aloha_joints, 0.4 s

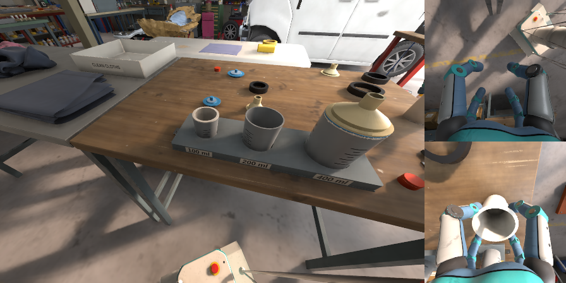R joints 53 110 -98 87 -62 49 -28, 247 -697 71, 1 0 -100, -100 -8 -1, 62, tips 0 -38 123, 37 0 123, 0 37 123, -37 0 123. L joints 78 96 -74 126 -78 82 -44, 349 381 218, 0 0 -100, 0 -100 0, 58, tips 0 35 123, 35 0 123, 0 -36 123, -36 0 123. Torso joints 505. Base. Head -21 46. Camera 151 -29 249, 65 -25 -72, -36 -93 0
[1.368, 1.675, -1.298, 2.192, -1.358, 1.427, -0.764, 0.46, 0.000, 0.035, 0.123, 0.035, 0.000, 0.123, 0.000, -0.036, 0.123, -0.036, 0.000, 0.123, 0.917, 1.923, -1.704, 1.524, -1.077, 0.854, -0.496, 0.49, 0.000, -0.038, 0.123, 0.037, 0.000, 0.123, 0.000, 0.037, 0.123, -0.037, 0.000, 0.123, 0.505, 0.000, 0.000, 0.000, -0.367, 0.804]

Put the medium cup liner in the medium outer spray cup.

[1.368, 1.676, -1.299, 2.192, -1.358, 1.427, -0.765, 0.46, 0.000, 0.035, 0.124, 0.035, 0.000, 0.123, 0.000, -0.035, 0.123, -0.036, 0.000, 0.124, 0.938, 1.966, -1.670, 1.566, -1.105, 0.902, -0.464, 0.38, 0.000, -0.035, 0.122, 0.029, 0.000, 0.122, 0.000, 0.030, 0.121, -0.029, 0.000, 0.121, 0.505, 0.000, 0.000, 0.000, -0.367, 0.803]
